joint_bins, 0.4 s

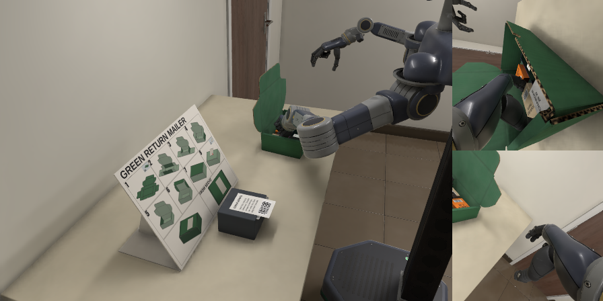R joints 95 84 -76 104 99 -57 -15, 462 -380 201, 20 7 -98, 92 34 21, 80, tips 15 -1 124, 24 94 125, 6 94 125, -10 40 66, -22 39 60. L joints 44 76 -109 99 59 -25 -33, 520 50 21, 59 -1 -81, 1 100 0, 75, tips 16 -3 124, 23 -93 126, 6 -93 125, -10 -43 56, -22 -42 51. Torso joints 568. Base. Camera 102 1275 742, 40 -76 -51, -89 -46 -2

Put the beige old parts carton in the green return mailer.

128 128 128 128 128 128 128 213 128 128 128 128 128 128 128 128 128 128 128 128 128 128 128 128 128 128 128 128 128 128 228 128 137 128 128 121 128 128 122 128 128 128 129 128 128 129 128 128 128 128
